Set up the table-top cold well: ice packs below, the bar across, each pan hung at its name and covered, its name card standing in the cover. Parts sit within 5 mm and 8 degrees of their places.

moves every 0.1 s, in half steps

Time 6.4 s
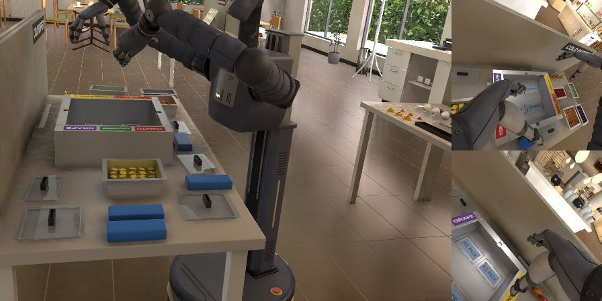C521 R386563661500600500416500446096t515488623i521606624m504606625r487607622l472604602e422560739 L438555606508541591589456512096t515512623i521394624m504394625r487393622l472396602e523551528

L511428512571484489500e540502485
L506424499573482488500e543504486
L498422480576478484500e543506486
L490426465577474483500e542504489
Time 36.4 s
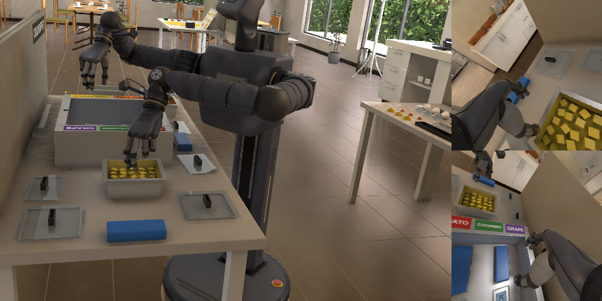C521 R400593629500600500467500406066t515506624i524587625m506588625r490540566l478539560e410580723 L454620529500600503521497598066t515494624i524413625m506413626r490460566l479461560e537574528

L524538371497454499500
L522540372496456500500
L520544378496458500500
L516548396496464500500
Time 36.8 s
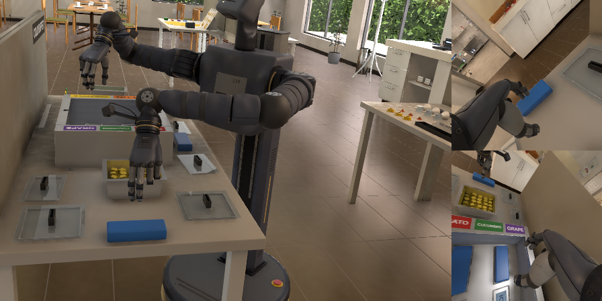C521 R400593629500600500467500406066t515506624i524587625m506588625r490540566l478539560e410580723 L459629501500600501488499599066t515494624i524413625m506413626r490460566l479461560e537578528

L514548420497472499500
L507542458497484499500
L502534487
L498520501
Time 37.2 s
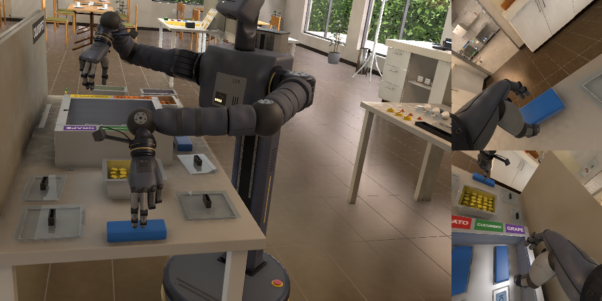C521 R400593629500600500467500406066t515506624i524587625m506588625r490540566l478539560e410580723 L461638490501600500474500597066t515494624i524413625m506413626r490460566l479461560e534583529

hold
hold
hold
L497506499501500502500
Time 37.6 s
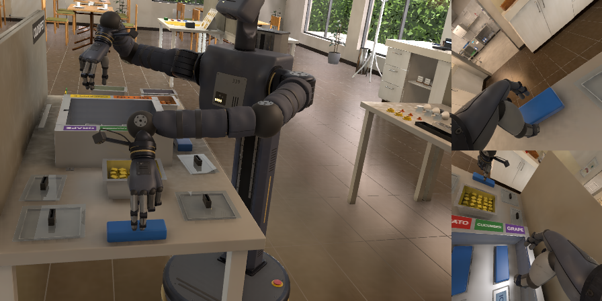C521 R400593629500600500467500406066t515506624i524587625m506588625r490540566l478539560e410580723 L461639490500600500475500597066t515494624i524413625m506413626r490460566l479461560e534584529

L498514496
L499524498e501504502
L500528500498500501500
L500524500
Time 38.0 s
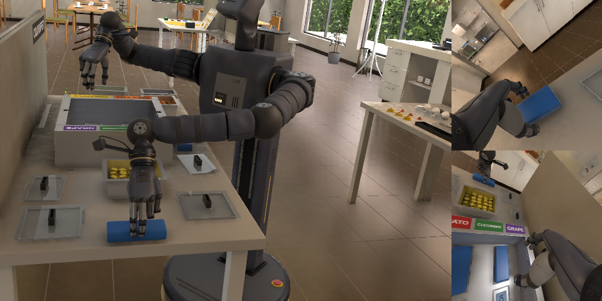C521 R400593629500600500467500406066t515506624i524587625m506588625r490540566l478539560e410580723 L461645490499600500475500597066t515494624i524413625m506413626r490460566l479461560e534585530

L500518500
hold
hold
hold
L500502500t500495500i500506500m500505500
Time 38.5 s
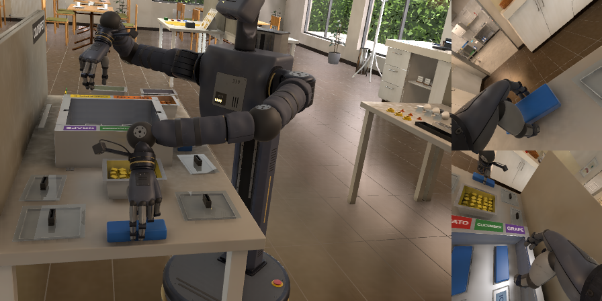C521 R400593629500600500467500406066t515506624i524587625m506588625r490540566l478539560e410580723 L461646490499600500475500597066t515494624i524413625m506413626r490460566l479461560e534586530

hold
Lt500495500i500506500m500505500
Lt500496500i500505500m500505500
Lt500496500i499500500m500506500
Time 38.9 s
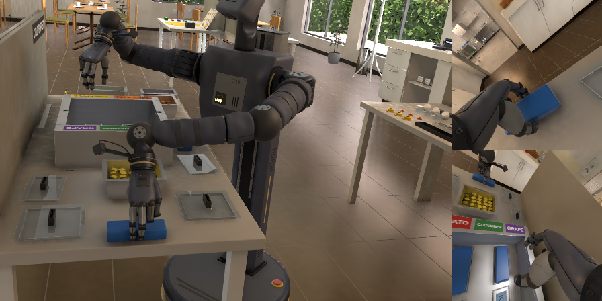C521 R400593629500600500467500406066t515506624i524587625m506588625r490540566l478539560e410580723 L461647490499600500475500597053t515488624i524420625m506420626r490460566l479461560e533586530

Lt500496500i500499500m500506500
Lt500497500i500502500m500502499
Lt500490499i500506500m500504498r500500498l500500498
Lt501483498i499509499m500507498r500500497
L502496499t501482498i499508499m500508498r500500497l501500497
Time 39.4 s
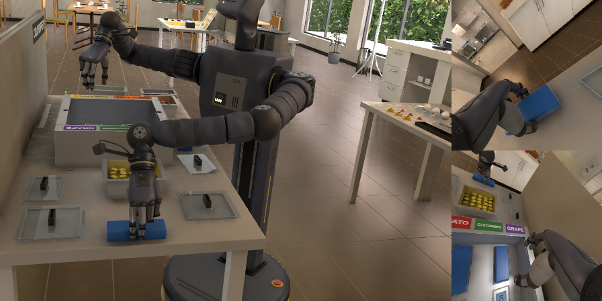C521 R400593629500600500467500406066t515506624i524587625m506588625r490540566l478539560e410580723 L460647490499600500475500597051t515487624i524421625m506421625r490460564l479461558e533586530

L503478501t501482497i499510499m500510498r500500497
L500454500r500500497l501499498
L500426500t501482497r500500497l501500498
L500404500r500500497l500500498
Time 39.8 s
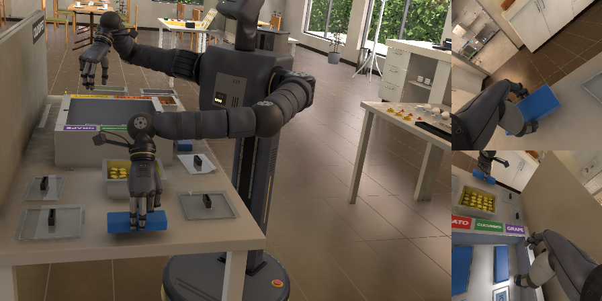C521 R400593629500600500467500406066t515506624i524587625m506588625r490540566l478539560e410580723 L461638490499600500475500597050t515487624i524422625m506422625r490460561l479460555e534583529

L501396502e499446498
L499398503r500499497l500500498e501444502
L500406500e497450504
L500414500l500499498e494456506
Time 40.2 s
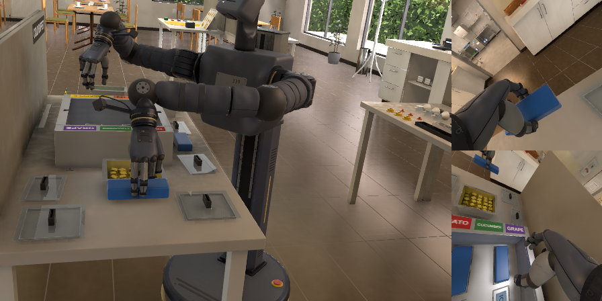C521 R400593629500600500467500406066t515506624i524587625m506588625r490540566l478539560e410580723 L461617490499600500475500597050t515487624i524422625m506422625r490459558l479460553e535572529

L500434500
L500456500r499499499
L500478500
L500492500r500499499l500499499
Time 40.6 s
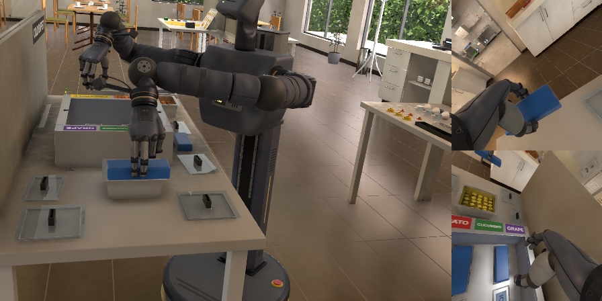C521 R400593629500600500467500406066t515506624i524587625m506588625r490540566l478539560e410580723 L461607490499600500475500597050t515487624i524422625m506422625r490459557l478459552e534567530

hold
hold
Lr499499499 B498500502
B492500506
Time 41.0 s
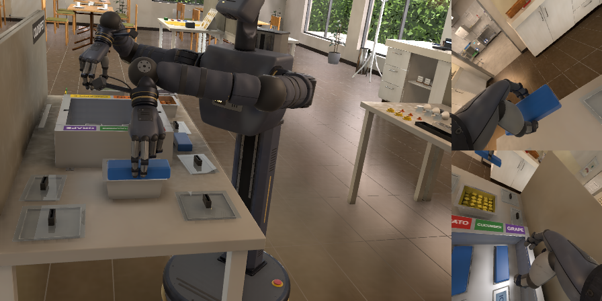C521 R401593629500600500467500406066t515506624i524587625m506588625r490540566l478539560e410580723 L461607490500600500474500597050t515487624i524422625m506422625r490458556l478458551e534567530

B482500512
B472500518
B464499525
L506494503 B456499531
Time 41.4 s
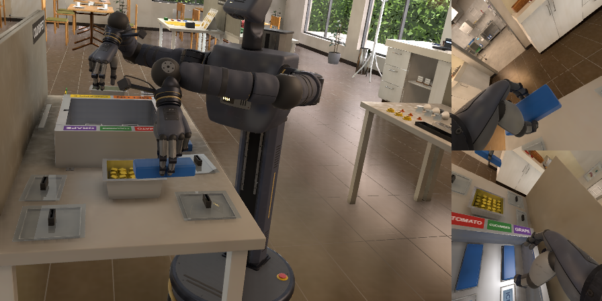C521 R409593632500600500473500404066t515506624i524587625m506588625r490540566l478539560e412580726 L478607497500600500469500595050t515487624i524422625m506422625r489457556l478458551e546567540

B449498535
R503498501 B442498538
B438498541
R502498504 B434497543
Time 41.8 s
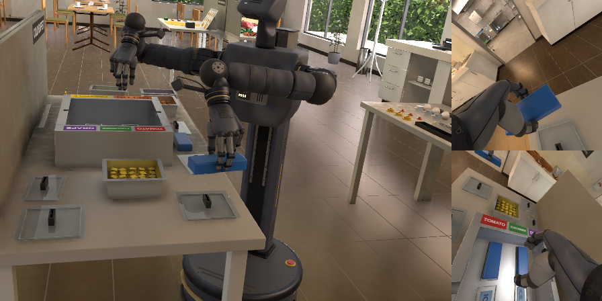C521 R426593639500600500484500401066t515506624i524587625m506588625r490540566l478539560e417580733 L510607514499600500458500591050t515487624i524422625m506422625r489457556l478458551e571567563

B431497546
L501498502 B430497546
B430497545
B432497545
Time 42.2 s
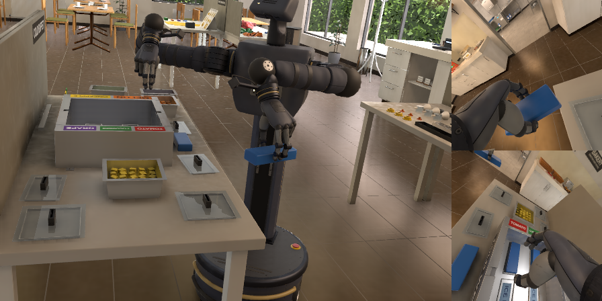C521 R444593651500600500498500400066t515506624i524587625m506588625r490540566l478539560e422580742 L546607538499600499445500584050t515487624i524422625m506422625r489457556l478458551e599567595

L500498500 B435497543
B439498540
B444498536
B450498533
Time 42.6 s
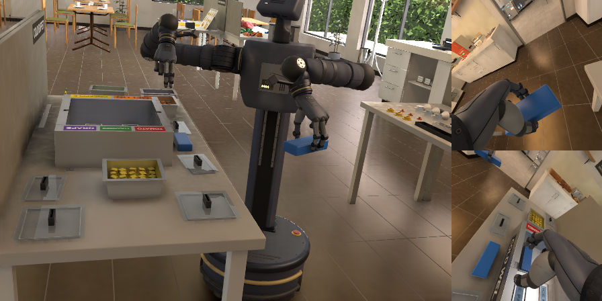C521 R458593663500600500510500400066t515506624i524587625m506588625r490540566l478539560e426580751 L572607563499600499436500577050t515487624i524422625m506422625r489457556l478458551e619567627

B457499529
L499500498 B465499522
L496500497 B474499516
R497502499 L495500496 B484499511
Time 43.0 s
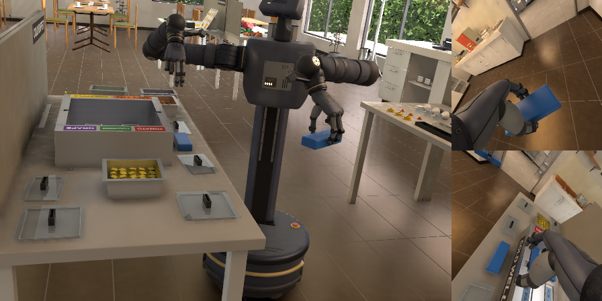C521 R465593670500600500516500401066t515506624i524587625m506588625r490540566l478539560e427580757 L585606578500600499431500572050t515487624i524422625m506422625r489457556l478458551e629567647

hold
R498502496 B499500497
B500500490
B500500482
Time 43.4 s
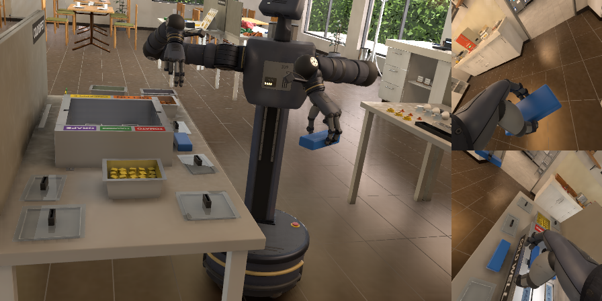C521 R464593672500600500515500401066t515506624i524587625m506588625r490540566l478539560e428580760 L582607578500600500432500574050t515487624i524422625m506422625r489457556l478458551e628567648

B500500473
R497500504 L497496504 B500500465
L496498502 B500500457
R498500501 B500500450
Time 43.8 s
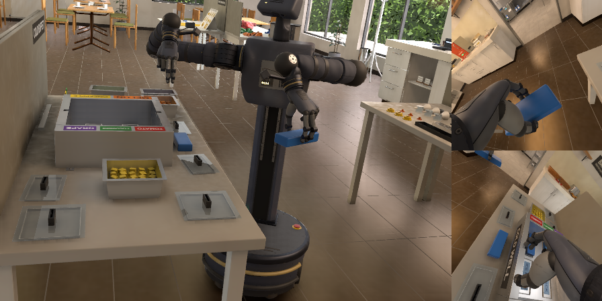C521 R455593684500600500503500400066t515506624i524587625m506588625r490540566l478539560e429580774 L562607577500600499441500581050t515487624i524422625m506422625r489457556l478458551e617567643

L498498501 B500500443
R500498504 B500500437
B500500432
L498498501 B500500428
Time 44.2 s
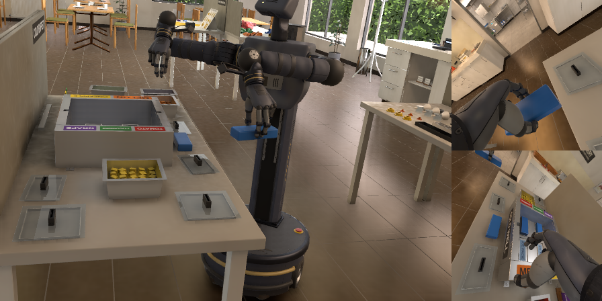C521 R444593707500600500484500401066t515506624i524587625m506588625r490540566l478539560e435580799 L528607581499600500458500591050t515487624i524422625m506422625r489457556l478458551e596567635

L498498501500502500500 B500500424
B500500421
B500500418
B500500416
